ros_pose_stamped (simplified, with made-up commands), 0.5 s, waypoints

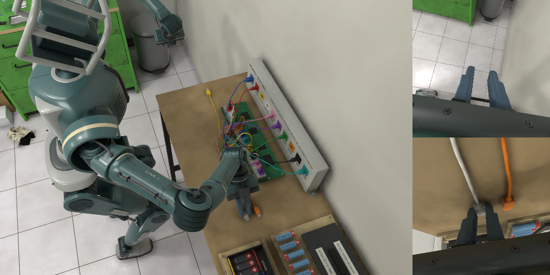R 429 -416 19, 1 -58 -82, 100 1 0, 15. L 381 324 157, 0 58 -82, 100 0 0, 23. Base. Camera 158 -799 1112, 19 53 -82, 94 -33 0
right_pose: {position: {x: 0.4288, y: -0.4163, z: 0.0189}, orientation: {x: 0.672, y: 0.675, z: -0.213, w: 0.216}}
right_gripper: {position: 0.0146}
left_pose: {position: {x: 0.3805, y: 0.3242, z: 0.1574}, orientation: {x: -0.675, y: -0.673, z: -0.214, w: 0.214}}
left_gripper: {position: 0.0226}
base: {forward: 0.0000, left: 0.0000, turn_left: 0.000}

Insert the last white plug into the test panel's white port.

right_pose: {position: {x: 0.4374, y: -0.3941, z: 0.0953}, orientation: {x: 0.599, y: 0.742, z: -0.186, w: 0.236}}
right_gripper: {position: 0.0000}
base: {forward: 0.0001, left: 0.0000, turn_left: 0.000}
